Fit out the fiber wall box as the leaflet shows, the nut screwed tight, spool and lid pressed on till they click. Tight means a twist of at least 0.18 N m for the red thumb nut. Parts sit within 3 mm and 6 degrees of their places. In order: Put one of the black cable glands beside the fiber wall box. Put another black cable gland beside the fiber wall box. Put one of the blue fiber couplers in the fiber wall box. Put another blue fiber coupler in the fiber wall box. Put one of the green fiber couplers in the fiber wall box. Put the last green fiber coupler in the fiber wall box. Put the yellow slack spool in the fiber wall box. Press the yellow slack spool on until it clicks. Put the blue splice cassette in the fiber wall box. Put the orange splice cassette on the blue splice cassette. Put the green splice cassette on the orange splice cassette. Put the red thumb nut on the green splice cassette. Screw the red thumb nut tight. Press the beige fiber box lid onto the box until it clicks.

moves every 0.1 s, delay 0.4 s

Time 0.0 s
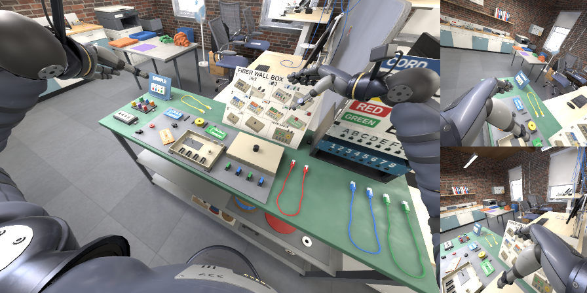C550 R557557356429565527509470595096t515488623i521606624m504606625r487607622l472604602e622582264 L440540355546560566581503441096t515512623i521394624m504394625r487393622l472396602e376558288

hold
B502500494
B505500480
B510500461
R503501501 L503500502 B514499447
R504501501 B515499443
L503500502 B514499448
B510500461
B505500480
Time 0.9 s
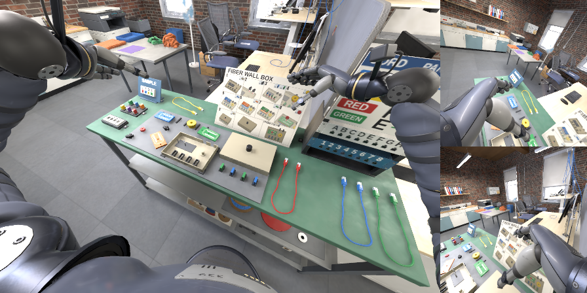C550 R557557356430566527509470595096t515488623i521606624m504606625r487607622l472604602e622582266 L440540355546560566581503441096t515512623i521394624m504394625r487393622l472396602e375558285

R497499498 L497499497
R497499499 L496500497
hold
hold
hold
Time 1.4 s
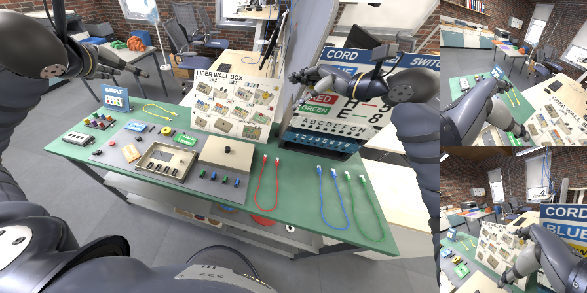C550 R557557355429565527509471595096t515488623i521606624m504606625r487607622l472604602e622582264 L440540355545560566581503441096t515512623i521394624m504394625r487393622l472396602e376558289

hold
hold
hold
Lm500503500
Li498500500m500520498r500513502l500503502
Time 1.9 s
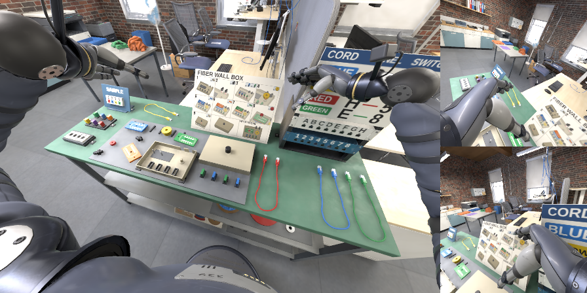C550 R557557356429565527509471595096t515488623i521606624m504606625r487607622l472604602e622582264 L440540355546560566581503441096t515512623i521394624m504394625r487393622l472396602e375558288

Li496500500m500547483r501546492l502524507
Li495500500m502554459r502560468l506556494
Lm502537455r502547450l507559464
Li498500500m502513469r502519457l504535454
Ll501507469
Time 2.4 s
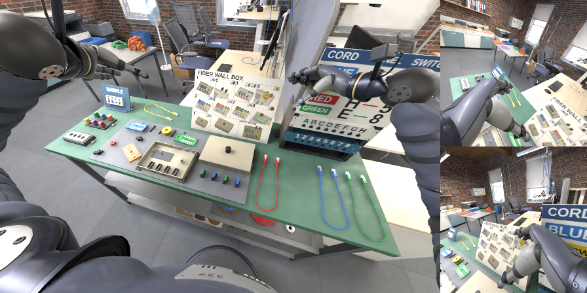C550 R557557356429565527509470595096t515488623i521606624m504606625r487607622l472604602e622582264 L440541355546560566581503441090t515512623i519395624m504420621r488414622l472404606e375558288

Ll500499487
Lt500499500i500502500r500499497
L497504501499500501500t500490501i500510501
L493511503498499502500t500486501i500513501r500500499
L488522505496498503500t500485501i500515501
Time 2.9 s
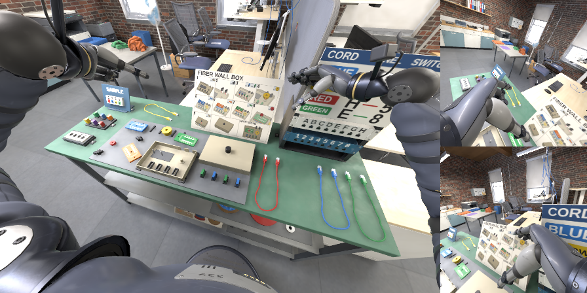C550 R557557356429565527509470595096t515488623i521606624m504606625r487607622l472604602e622582264 L440540355546560566581503441072t515512623i515395624m506456574r490460568l478461562e375558288

L482531508493497504500t500487500i500514500
L477538510491496505500t500487500i500513500
L474543512491496506500t500492500i500506500r500500499l500500499
L473545512490496507500t500499500i500501500
L474545512490495507500t500497500i500502500
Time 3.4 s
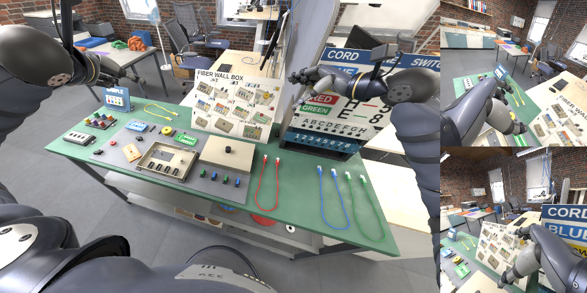C550 R557557356429565527509470595096t515488623i521606624m504606625r487607622l472604602e622582264 L436548356542565564582503443047t515496624i515412625m506456574r490460566l478461560e373558284

L474545512490495506500t500493499i500509499
L474546512489495505500t501476496i502525495m500500497r500499498l501499498
L474545512489496505500t500499500i500499500m500501500r500500501l501500500
L474545513490496505500m500500501r500500501
L474545513490495505500
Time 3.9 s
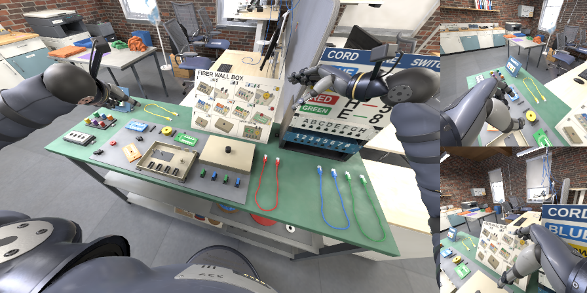C550 R557557356429565527509470595096t515488623i521606624m504606625r487607622l472604602e623582264 L421574363528581552586503449030t515485624i515424625m506456574r490460566l478461559e369555274

L474545512489495505500
L474546512489495505500t500502500
L474545513489495505500
L476544512490496504500e508516512
L478541510492496504500
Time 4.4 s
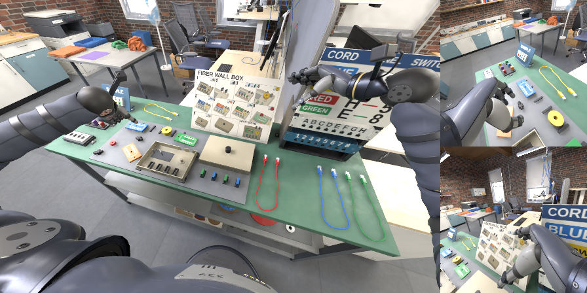C550 R557557356429565527509470595096t515488623i521606624m504606625r487607622l472604602e623582264 L407597369518591538590501456028t515483624i515423625m506456574r490460566l479461559e370559276

L484533507494497503500
L491527504496498502500
L496516502
L499507500
hold
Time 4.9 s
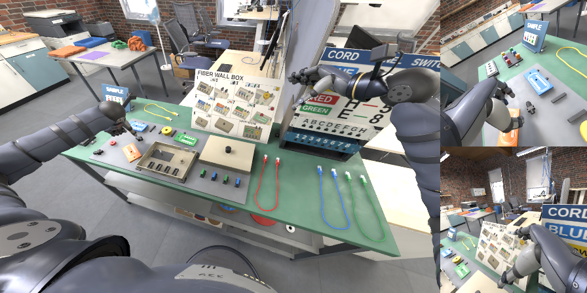C550 R557557356429565527509470595096t515488623i521606624m504606625r487607622l472604602e623582264 L394620374509597522593500462030t515484624i515423625m506456574r490460566l479461559e374568282

L501500500
hold
hold
L504503505
L509507511
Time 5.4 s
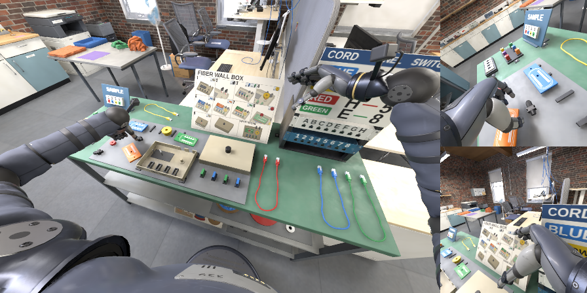C550 R557557356429565527509470595096t515488623i521606624m504606625r487607622l472604602e623582264 L392626375507598520593500464030t515484624i515423625m506456574r490460566l479461559e376572284

L511512513500499500500
L509515513
L505514508
L502510503
L501505500500500500500
L500502499
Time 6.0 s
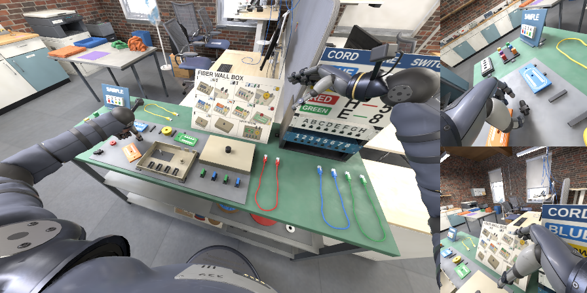C550 R557557356429565527509470595096t515488623i521606624m504606625r487607622l472604602e623582264 L395629379507598520593500464030t515484624i515423625m506456574r490460566l479461559e379576288

hold
hold
hold
Lt500496500i500503500
Lt500495500i500504500
Lt500495500i500504500
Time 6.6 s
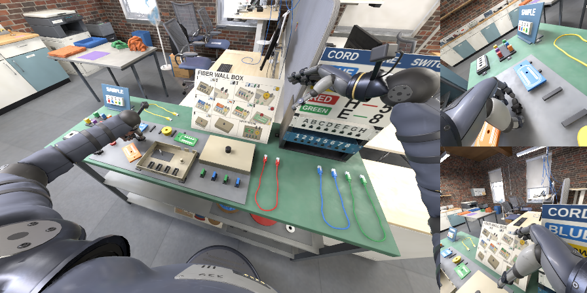C550 R557557356429565527509470595096t515488623i521606624m504606625r487607622l472604602e622582264 L397634381507598519593500464030t515484624i515423625m506456574r490460566l479461559e382579290

Lt500496500i500504500
Lt500496500i500504500
hold
Lt500499500i500501500
Lt500495499i500505499m500500498r500500499l500499499
Lt501491498i501509498m500500497r500500497l500500497
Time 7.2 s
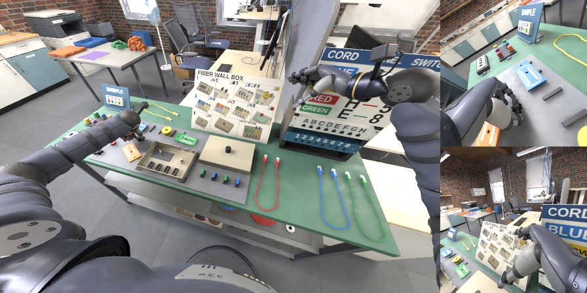C550 R557557356429565527509470595096t515488623i521606624m504606625r487607622l472604602e623582264 L397634381507598519593500464022t515479624i515427625m506456574r490460566l479461559e382579290

Lt501490498i501510498m500500497l501500497
L500499500t500489498i501511498m500500497r500500497l501500497
L501492500m500500497r500500497
L504485499500502500500m500500497l500500498
L516480495500510500500m500500497r500500497l500500498
L529480491500518500500
L540486488500525500500m500500497r500499497l500499498
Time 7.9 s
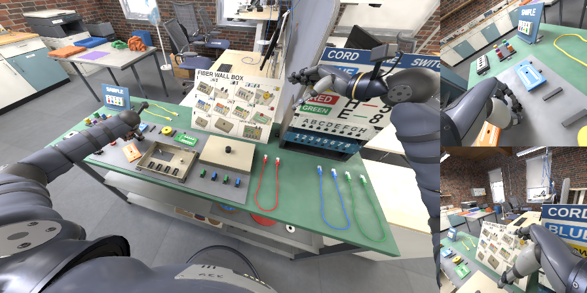C550 R557557356429565527509470595096t515488623i521606624m504606625r487607622l472604602e623582264 L397634381507598519593500464019t515477624i515429625m506456570r490460562l479461556e382579290

L547493486500530500500
L550497485499531500500m500500497e494492494
L550498485499531499500m500499498r500499499l500499499
L550497486500532499500
L551497485500532499500
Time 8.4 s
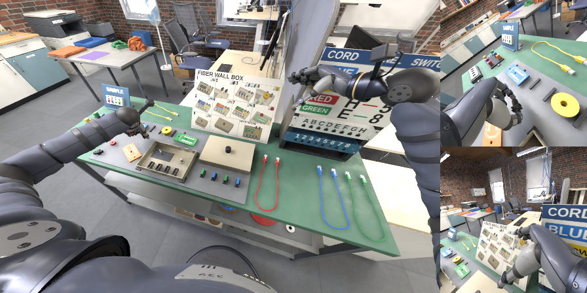C550 R557557356429565527509470595096t515488623i521606624m504606625r487607622l472604602e622582264 L411625377512598517579500438019t515477624i515429625m506456566r490460558l479460553e379575287

L551497485500531500500t501489498m500500499r499499499l500499499
L551497486500531500500
L550497486500531499500
L548497487499530499500
L541500488500526500500
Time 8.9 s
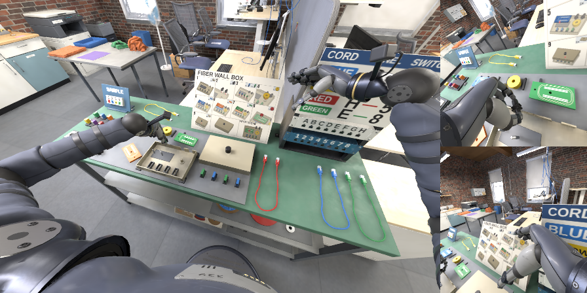C550 R557557356429565527509470595096t515488623i521606624m504606625r487607622l472604602e623582264 L438624368519598506531500405019t515477624i515429625m506455563r490459557l478459551e377574286

L532502491500520500500
L519505494500512499500e506502507
L508506498500505499500
L501504500
L500502500
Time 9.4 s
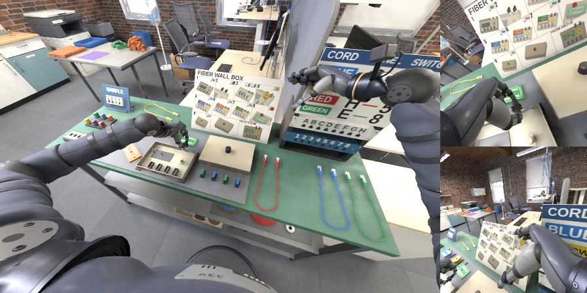C550 R557557356429565527509470595096t515488623i521606624m504606625r487607622l472604602e622582264 L463623361519598496479500402019t515476624i515429625m506455562r490458556l478458551e382578291

hold
L500500500
hold
hold
L499503500
L499507500
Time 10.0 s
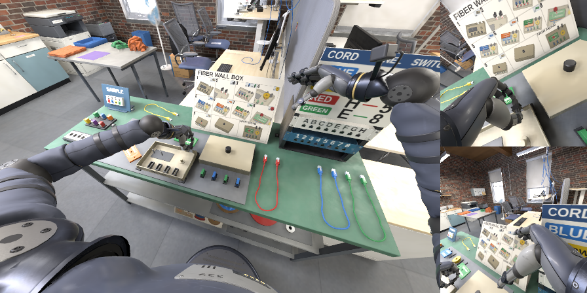C550 R557557356429565527509470595096t515488623i521606624m504606625r487607622l472604602e622582264 L466625360519598494472500404019t515476624i515429625m506455562r490458556l478458551e384579293

L500510500
L500511500
L500514499
L500515499
L500511500
hold
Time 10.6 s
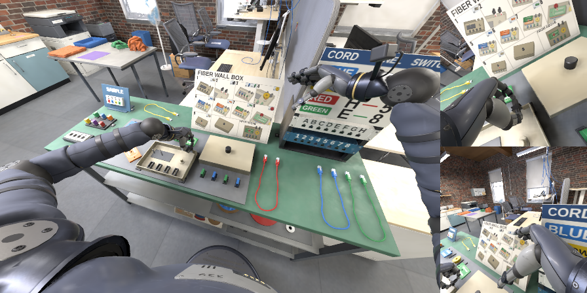C550 R557557356429565527509470595096t515488623i521606624m504606625r487607622l472604602e623582264 L466628360519598494472500404019t515476624i515429625m506455562r490458556l478458551e384580293

L500501500
hold
hold
Lt501495499i501506499
Lt499500500i500501500
Lt500502500i500498500
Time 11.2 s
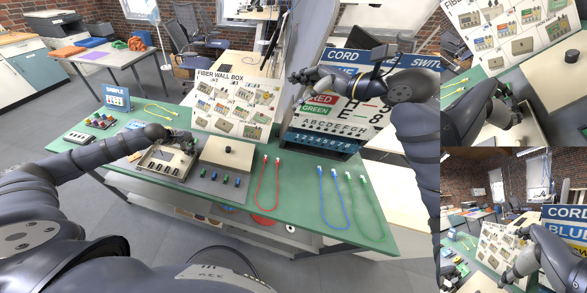C550 R557557356429565527509470595096t515488623i521606624m504606625r487607622l472604602e622582264 L466633360520598494472500404019t515477624i515429625m506455562r490458556l478458551e384582292

Lt500503500i500497500
Lt500504500i500496500
Lt500503500
Lt500503500i500499500m500501505r500502503l500501501
Lm500502507r500502506l501502505
L500495500m500502507r500500505l500502504
L500488500i500499500m500500506r500500503l501501506
L495478499500497500500m500499505r500500502
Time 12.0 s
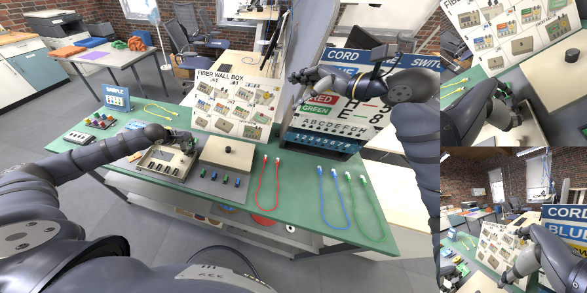C550 R557557356429565527509470595096t515488623i521606624m504606625r487607622l472604602e623582264 L466634360519598494472500404026t515481624i515424625m506455563r490458556l478458551e384582292

L487469498500493500500r500500502l501500504
L474471498500486500500r500500502l500500502
L458483496500477500500r500500502
L448494495500472500500r500500502
L446499495500470500500
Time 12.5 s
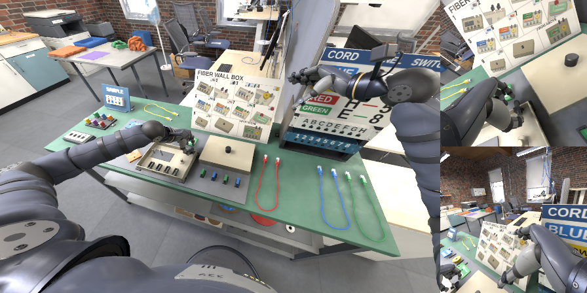C550 R557557356429565527509470595096t515488623i521606624m504606625r487607622l472604602e622582264 L466629360520598494474500404027t515483624i515424625m506457573r490460562l479461558e383580292

L446500495499470500500
L447500495500470500500
L446500495500470501500
L446500494500470500500
L446500495500470500500
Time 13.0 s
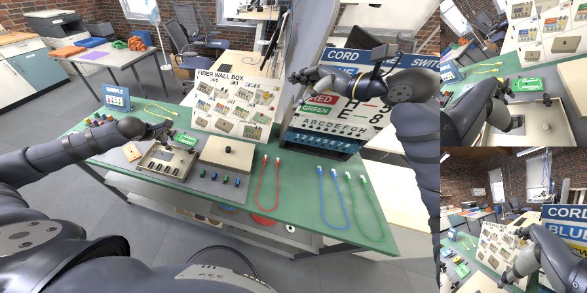C550 R557557356429565527509470595096t515488623i521606624m504606625r487607622l472604602e623582264 L441620358520598504521500402028t515483624i515424625m506456574r490459566l478461560e372567279

L447500495499470500500
L447500495499470500500
L447500495500470501500
L447501495500470501500
L446500495499470501500
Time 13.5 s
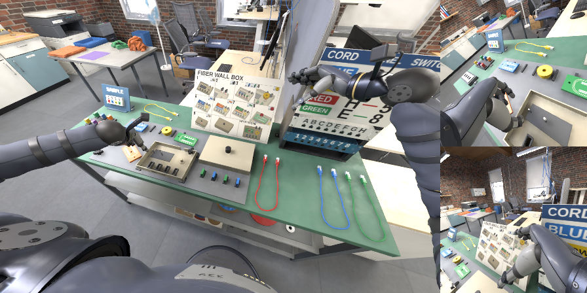C550 R557557356429565527509470595096t515488623i521606624m504606625r487607622l472604602e623582264 L414620356516598514566500424028t515483624i515424625m506456574r490459566l478461560e368557272

L447500495499470500500
L447500496500470500500
L449501496500471501500
L453503496500473501500
L463508497500479500500
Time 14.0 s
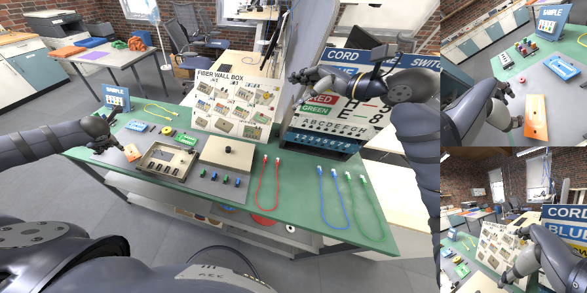C550 R557557356429565527509470595096t515488623i521606624m504606625r487607622l472604602e623582264 L385620353506598520596500471028t515483624i515424625m506456574r490459566l478461560e367552269

L477514499500487500500
L490514499500494501500
L497508499500498501500
L500502500
hold
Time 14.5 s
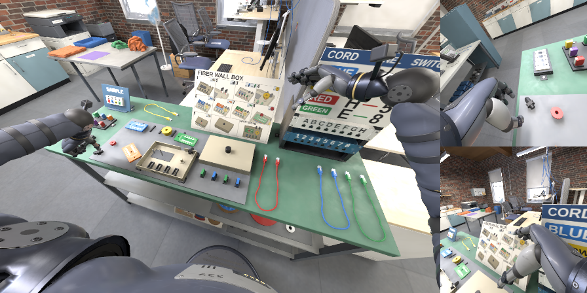C550 R557557356429565527509470595096t515488623i521606624m504606625r487607622l472604602e623582264 L359622351496598521598499521028t515483624i515424625m506456574r490459566l478461560e368555271

hold
L500500500
hold
L500502503500499500500t500502500i500499500
L501505509500497500500
